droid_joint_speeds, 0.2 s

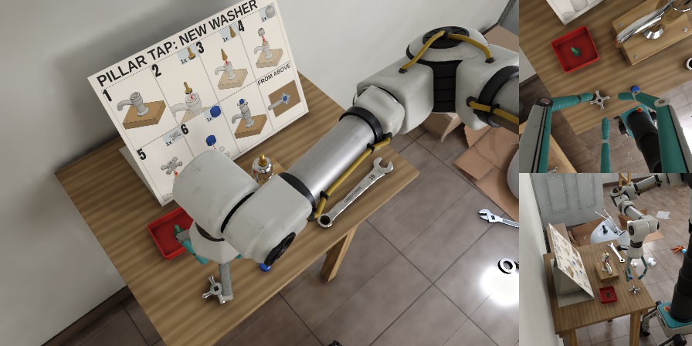R joints 68 18 -93 119 63 -92 -113, 418 80 928, 7 1 -100, -82 -57 -6, 57, tips 0 -35 199, 30 17 199, -30 18 199. Torso joints 468. Base. Camera 177 175 1633, 43 -31 -85, -59 -81 0

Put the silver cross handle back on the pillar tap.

[-0.09, -0.11, -0.08, -0.23, 0.02, 0.11, -0.20, 0.68, 0.000, 0.000, 0.000, 0.000, 0.000, 0.000, 0.000, 0.000, 0.000, 0.000, 0.000, 0.000, 0.00]
